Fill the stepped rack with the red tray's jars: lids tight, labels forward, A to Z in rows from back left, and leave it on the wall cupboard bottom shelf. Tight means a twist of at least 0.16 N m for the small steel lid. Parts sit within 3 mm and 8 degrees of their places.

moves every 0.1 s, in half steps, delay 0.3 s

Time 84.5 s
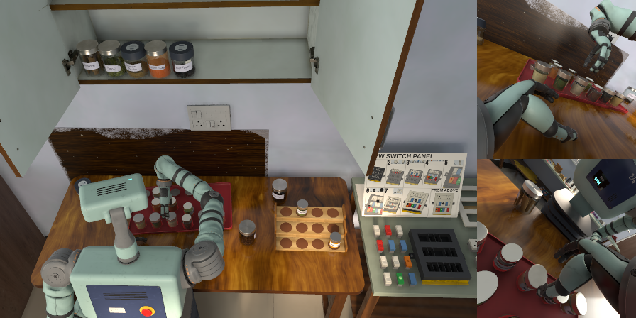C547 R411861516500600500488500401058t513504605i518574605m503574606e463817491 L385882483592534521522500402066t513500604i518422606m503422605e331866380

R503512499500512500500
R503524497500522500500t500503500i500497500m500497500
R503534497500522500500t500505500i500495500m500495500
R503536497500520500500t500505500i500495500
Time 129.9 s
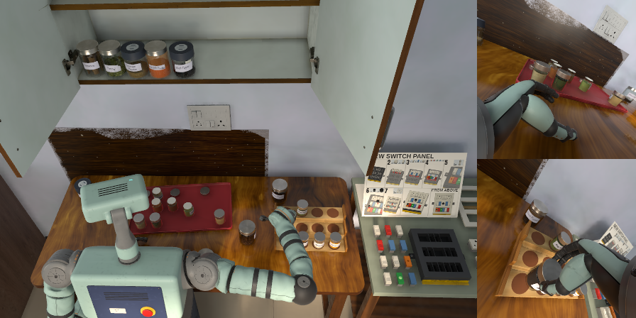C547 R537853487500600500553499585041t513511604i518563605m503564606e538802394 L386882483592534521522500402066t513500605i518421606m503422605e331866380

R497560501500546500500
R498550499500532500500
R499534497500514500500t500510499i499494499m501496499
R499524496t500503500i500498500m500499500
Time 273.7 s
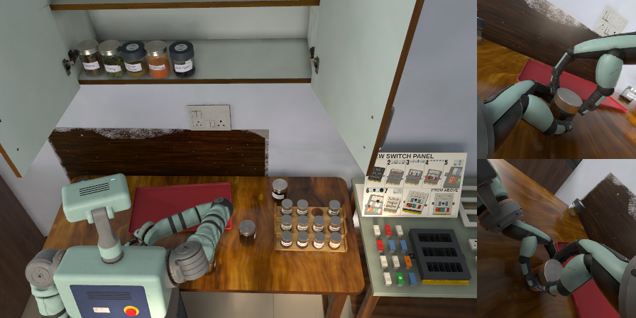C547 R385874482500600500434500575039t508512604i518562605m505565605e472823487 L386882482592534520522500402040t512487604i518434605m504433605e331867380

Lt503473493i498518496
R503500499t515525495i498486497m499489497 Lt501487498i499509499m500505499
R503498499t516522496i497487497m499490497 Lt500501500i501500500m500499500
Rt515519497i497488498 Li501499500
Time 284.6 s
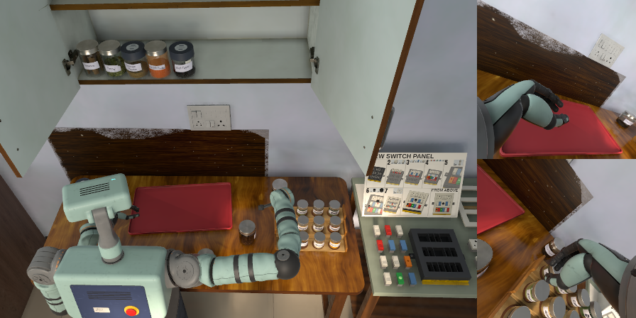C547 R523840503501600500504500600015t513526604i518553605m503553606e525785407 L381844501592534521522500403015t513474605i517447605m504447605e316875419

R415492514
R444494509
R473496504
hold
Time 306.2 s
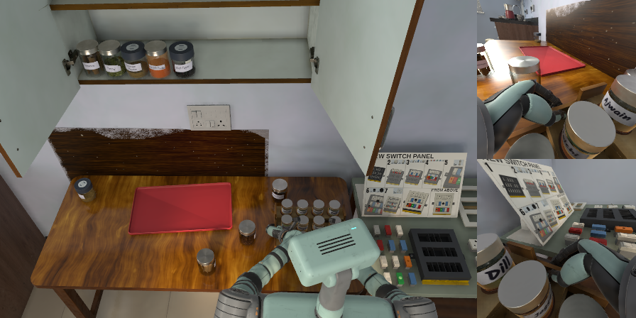C547 R601877498491566574600509504002t513531604i518546604m507546605e614835400 L526876502515567573599492486002t513467604i517453605m505453605e497832412

R497466497 L499466496
R497474495t505531482i498481490m497486492 L500474494
hold
hold
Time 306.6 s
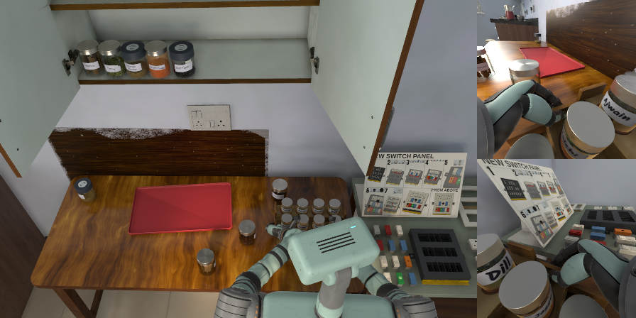C547 R601874499492567574600509503002t513531604i518546604m507546605e615835399 L526874502515567573599492487002t513467604i517453605m505453605e495832412

hold
R499486497t507530483m501487494 L501486498
R499476497e490488499 L499476496e510488495
R497462497e479476493 L499464496503500499500e520476485
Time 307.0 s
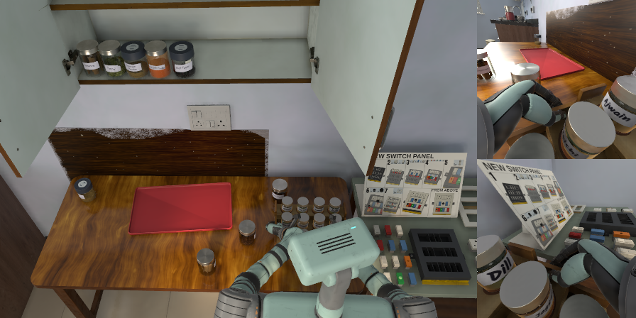C547 R601872498492567574600509504002t512532603i517546604m503547605e616835399 L526872502515567573599492486002t512467604i517453605m505453605e495832412

R497452495m499486492e473464491 L499452496e525462483
R498446493e473458491 L500442494e523458482
R499438496e477456492 L501436492e523456482
R497438495m502488494e481456494 L500442494e521454488
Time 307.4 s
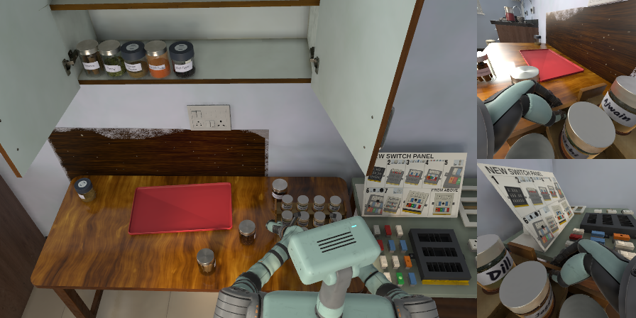C547 R601868499491567574600509504002t513532604i518546604m506547606e614833398 L526868503515567573599492487002t512467604i517453605m505453605e497830410

R497446495e483456494 L499450496e518452491
R499452497e484454497 L501454496e517452493
R497454497e486454498 L499456496t507467481e515452494
R497454495e488454498 L500454494e512452496
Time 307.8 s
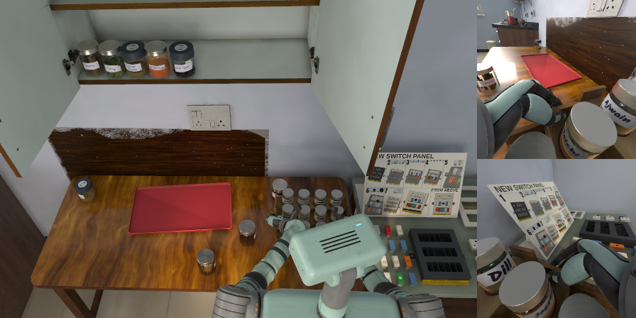C547 R601857498491566574600509504002t511531604i517546604m500546605e609824396 L526856502515567573599492487002t512467604i517453605m505453605e501821406

R497452495e488454498 L500450494e512452496
R498454493t509531482e488454498 L499454496e514452496
R498454493e488454498 L499456496e513452498
R497452495e487454500 L501452496e511452497
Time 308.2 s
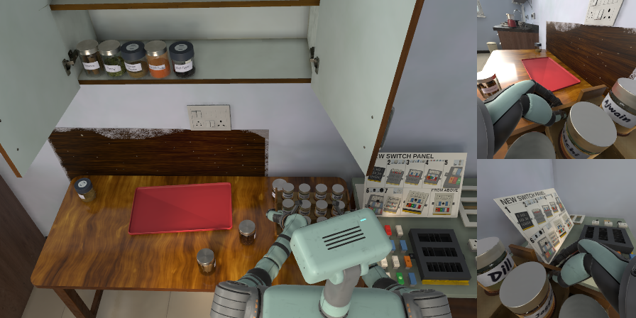C547 R601848499492566574600508504002t511531604i517546604m500546605e606814395 L526848502515567573599492487002t513467604i517453605m505453605e504810404

R497454495e487454500 L500454494e511452497
R499454496e487454500 L500454494e511452497
R499452496m504487493e487454500 L500452494e513452498
R497454495e487456500 L500454494e513452498
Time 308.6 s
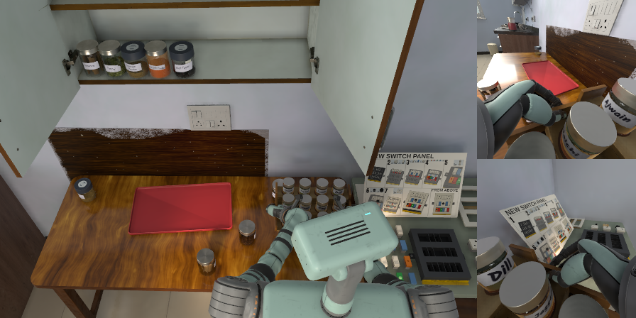C547 R601839498492566574600508504002t511531604i517546604m500546605e604805394 L526839502515567573599492487002t513467604i517453605m505453605e506800403

R497454495e485456499 L500454494e513454498
R497456495e485456499 L499458496e515452499
R497466495e485456501 L500466494e515452501
R497478495e486470504 L500478494e514466502
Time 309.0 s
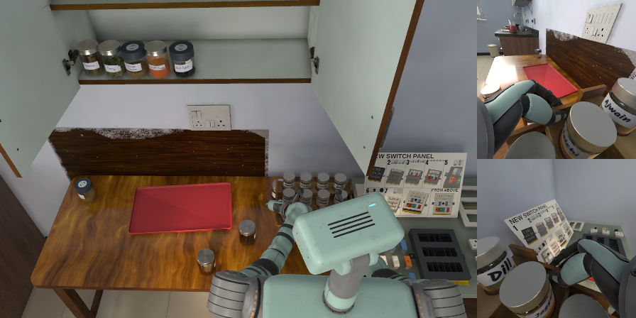C547 R601831499491566574600508504002t511531604i517546604m500546605e601795393 L526831502515567573599492487002t513467604i517453605m505453605e509791401

R497486495e491488503 Le509486503
Re495502503
hold
hold
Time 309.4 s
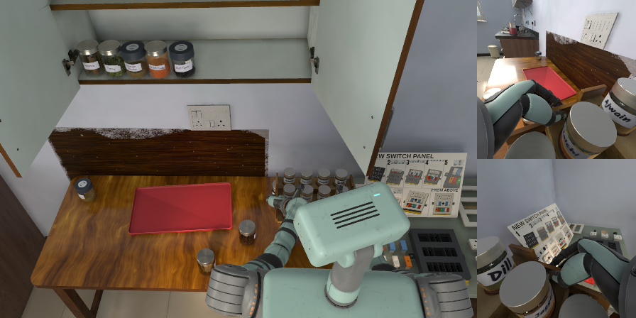C547 R601825499492566574600508504002t511531604i517546604m501546605e598787393 L526825502515567573599492487002t513467604i517453605m505453605e512781401

hold
hold
Rt508531482m504486492 Le487496513
Le477496520
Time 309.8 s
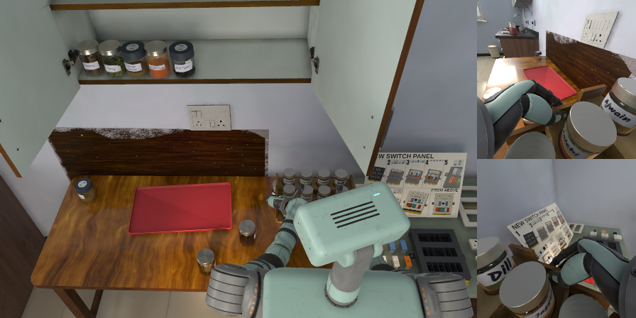C547 R601826499492567574600508504002t511531604i517546604m501546605e597787392 L526826502515567573599492487002t513467604i517453605m505453605e512782400

L499488496e479496518
Le489498513
hold
hold
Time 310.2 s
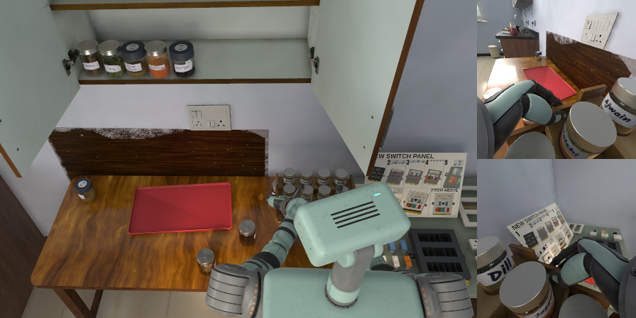C547 R601826498492566574600508504002t511531604i517546604m501546605e597787392 L526825502515566573599492487002t513467604i517453605m505453605e509782402

hold
B499503501
B497512506
B493526512
B489538518
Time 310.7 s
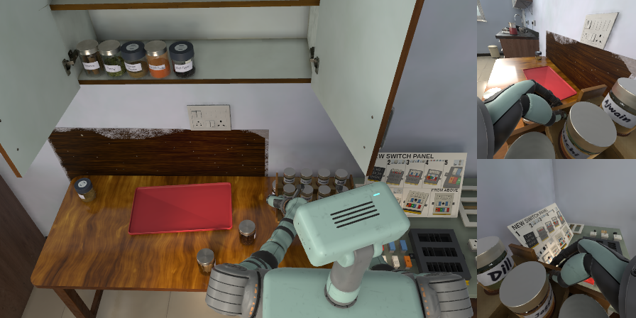C547 R601826499492566574600508504002t511531604i517546604m501546605e597787392 L526825502515567573599492487002t513467604i517453605m505453605e508782403

B486547523
B484554526
B484555526
B485551524
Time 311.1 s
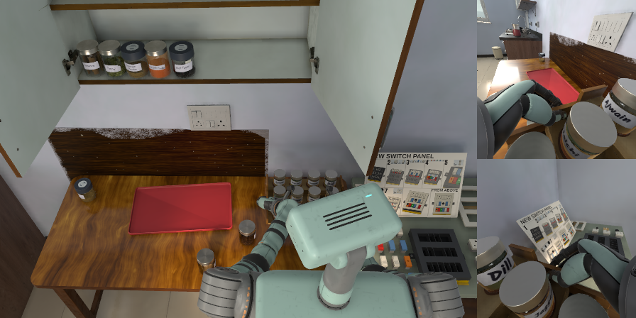C547 R587826498489567574599509507002t511531604i517546604m501546605e585787392 L512825500512567573599493490002t513467604i517453605m505453605e495782399

B487543521
Rm503485491 L518490497 B490533516
B494519509
hold
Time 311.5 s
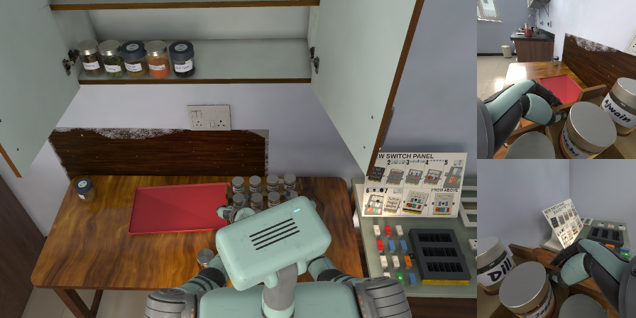C547 R548825494484566573599508515002t511531604i517546604m501546605e558787389 L473825490508566574600491498002t513467604i517453605m505453605e468782389

Lt508467481
Rm499486492
hold
hold
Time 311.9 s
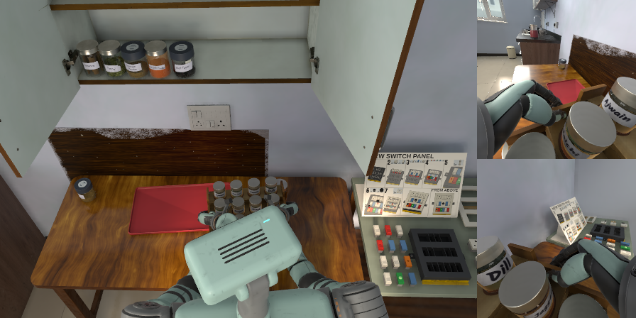C547 R534825492481566572598508518002t512531604i518546604m505546605e547787387 L460825485505566575600491501002t513467604i517453605m505453605e457782384

hold
hold
hold
hold
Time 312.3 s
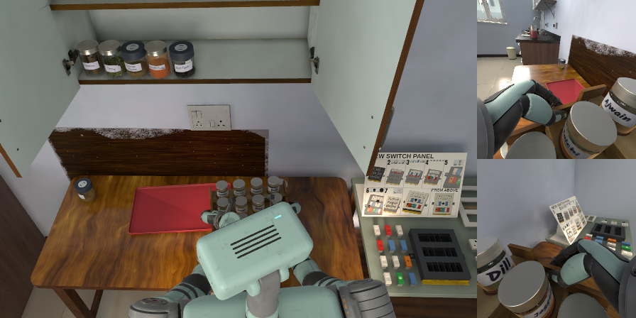C547 R536826493481566572598509518002t513531604i518546604m506546605e547787387 L462825486505567574600492501002t514468604i517453605m505453605e457782384

R504478495e508498507 L502476494e492498506
R502460494e518498508 L500458494e482500504
R500442494e527496515 L498444493e473498510
R498430493t508532482i499482491e534494520 L496432494e467494517
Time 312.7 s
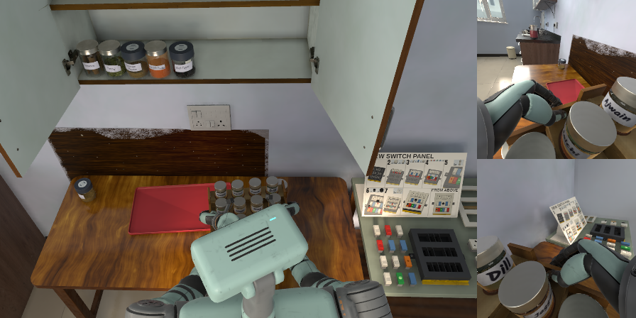C547 R535825492481566572598508518002t513531604i518546604m506546605e547787387 L461825485505566575600492501002t514467604i517453605m505453605e457782384

R498420493e536488526 L496420494e461488521
R497412495e539480534 L497410495e457480528
R499408496e534476537 L499408497e452468537
R499408496e519476532 L501408498e452458543
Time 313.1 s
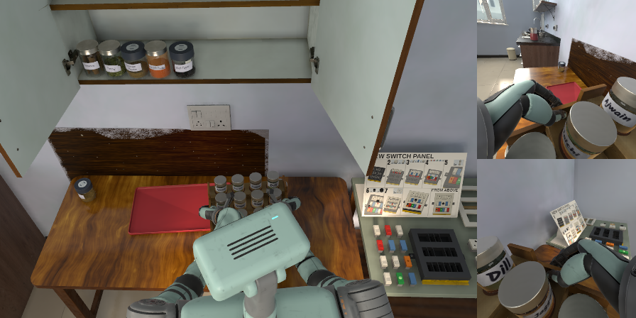C547 R536815492481566572598509518002t512531604i517546604m506546605e553787389 L461815485505566575600492501002t514468604i517453605m505453605e451782385

R499406496502500501500e508478528 L499406496e464460539
R498404493e501476528 L497404495502502501500e469456536
R496406492e499472529 L497406495e471450537
R496406492e498468533 L497404495e486456531
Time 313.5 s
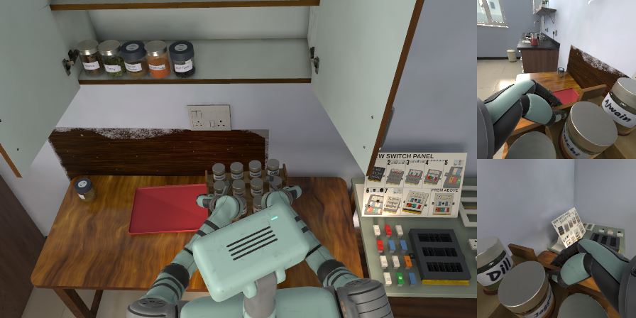C547 R535797492481566572598508518002t513531604i517546604m506546605e560783395 L461797485505566575600492501002t514468604i517453605m505453605e441777392

R498406493e497464535 L499406496e495460528
R499404496t508532481m498485491e495462534 L502406494e495456528
R499404496e494458536 L499404496e494450530
R498406493e494454536 L499404496e495446528
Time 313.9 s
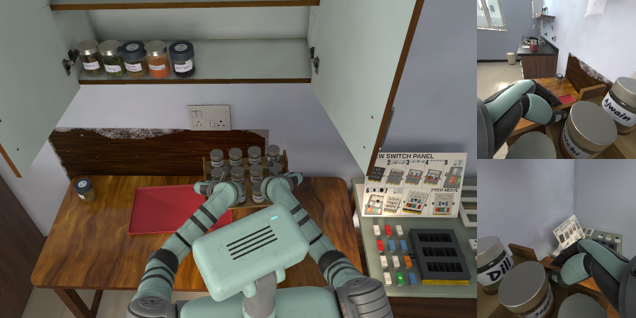C547 R535781492481566573598508518002t513531604i517546604m506546605e561778400 L460781485505566575600492500002t514468604i517453605m505453605e435768398

R496406492502502501500e495450534 L497406495e493442527
R496404492e495446534 L500404494e494438525
R497406491e495446534 L500404494503500499500e497436522
R499408491e494444532 L501406492e493432521
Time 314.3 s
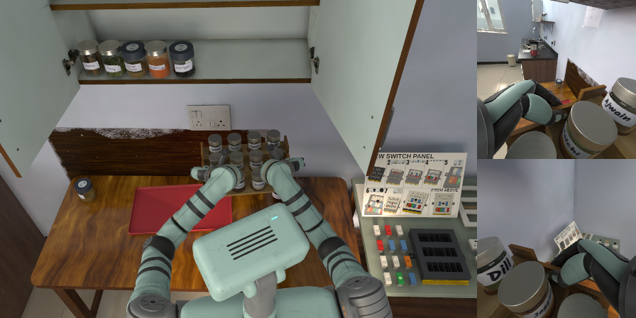C547 R535760492481566573598508518002t512531604i516546604m505546605e560770408 L460760485505566575600492500002t514467604i517453605m505453605e433758404

R498414493e493446527 L501414492e494434517
R499424491e495450522 L500422494e500446513
R499438491e497460516 L500436494502502501500e504460508
R499452491e494470511 L501450492e504472506
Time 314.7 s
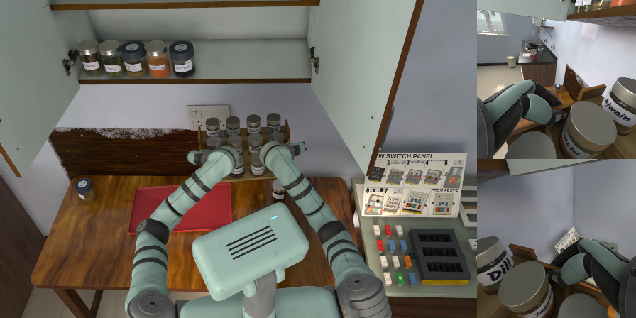C547 R534741492482565573598508517002t512531604i516546605m505546605e560758415 L460741485506566575600492499002t514467604i517453605m505452605e430743409

R499470491e496484507 L501468492e506484502
Re497494503 Le508496501
hold
hold
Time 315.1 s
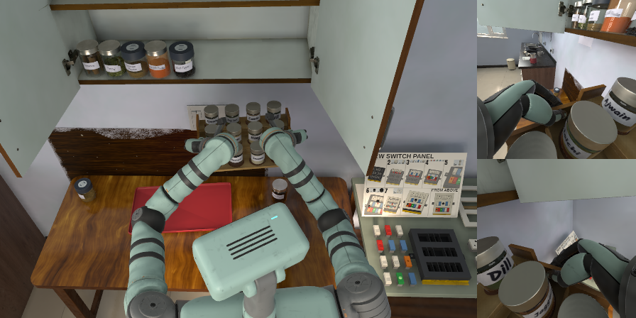C547 R534729492482566573598508517002t512532604i516546605m505546605e560749418 L460729486506565575600493498002t514467604i517453605m505452605e429733411

R499476491502500501500 L501476492503498499500
R497460489504500501500 L501458490504498499500
R498446487506500502500t510532481i500482491 L500444487504500499500
R499440485506500502500e487474506 L501438485507500498500
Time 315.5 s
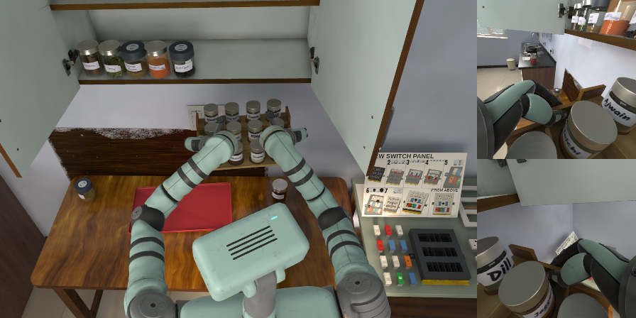C547 R534729492482565573598508517002t512531604i516546605m505546605e560748419 L460729486506566575600493499002t514467604i517453605m505452605e429732412

R499444485e473480504 L502444488
R498456487504500501500e468490500 L501454490504500499500
R497472491e477496499 L501470492t507468482i498524487m499513494
hold
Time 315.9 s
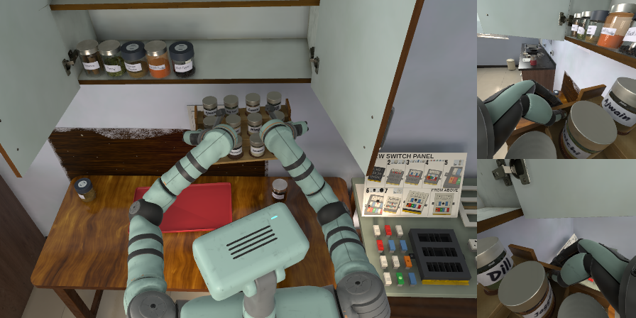C547 R534720491481563575598508518002t513531604i517546605m505546605e559743420 L460720485506563577600492499002t514467604i517453605m505452605e429726412

hold
L503490492m501511495
hold
Le520524502
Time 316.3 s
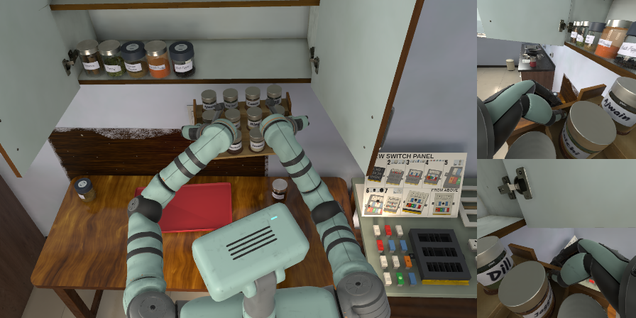C547 R534714491481562576598508518002t513532604i517546605m505546605e555742420 L459715485506562578600492499002t514467604i518453605m504452605e429723412

Le535544503
Le550558502
L503492491i497524487m500512494e563560500
Le575560495
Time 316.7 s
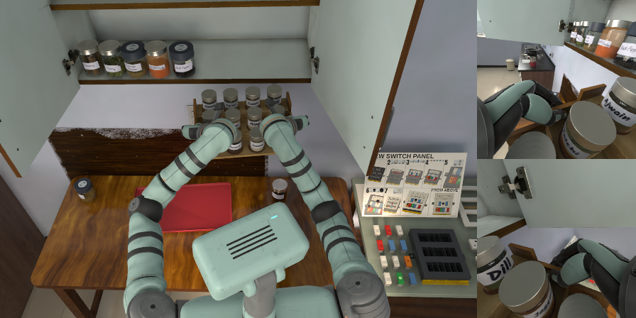C547 R534715491481562576598508518002t513532604i517546605m505546605e555742420 L459714485506562578600492499002t514467604i518453606m504452605e430724412

L503492491e582556489
Le585544486
L504494489m501510495e561528487
Le527508494
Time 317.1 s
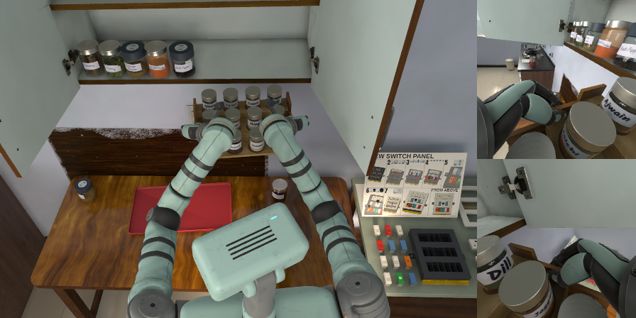C547 R534715491481562576598508518002t513532604i517546605m505546605e555742420 L459714485506562578600492498002t513467604i518453606m503452605e442736412

hold
hold
R497490491 L500490494
R498476493 L502476494
